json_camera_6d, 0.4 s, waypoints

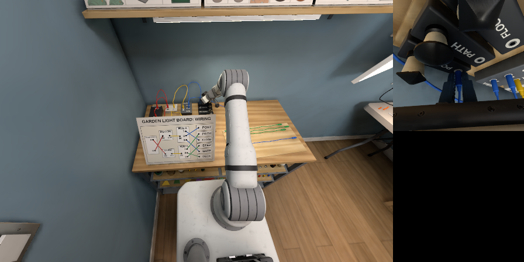R 34 -236 1056, -48 13 87, -64 62 -45, 11. Base. Camera 772, 0 -60 -80
{"arm": {"position": [0.034, -0.236, 1.056], "rotation": [0.596, 0.773, 0.219, -0.640, 0.621, -0.451], "gripper": 0.011}, "base": [0.000, 0.000, 0.000]}

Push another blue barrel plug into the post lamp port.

{"arm": {"position": [0.033, -0.231, 1.063], "rotation": [0.601, 0.772, 0.205, -0.640, 0.619, -0.456], "gripper": 0.000}, "base": [0.000, 0.000, 0.000]}
